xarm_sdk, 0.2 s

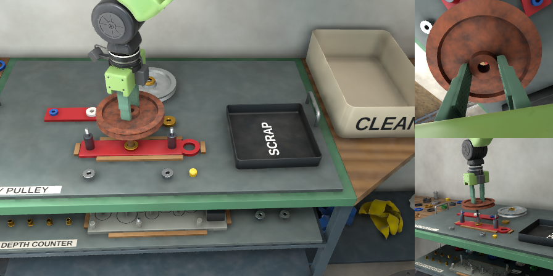R 961 90 135, 0 0 -100, 10 -99 0, 40. Camera 567 758 775, 21 -70 -68, -94 -33 4
arm.set_servo_cartesian([960.7, 90.1, 134.5, -179.9, -0.2, 5.9])
arm.set_gripper_position(324)

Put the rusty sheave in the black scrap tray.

arm.set_servo_cartesian([927.4, 72.7, 148.4, -179.9, -0.2, 5.8])
arm.set_gripper_position(11)
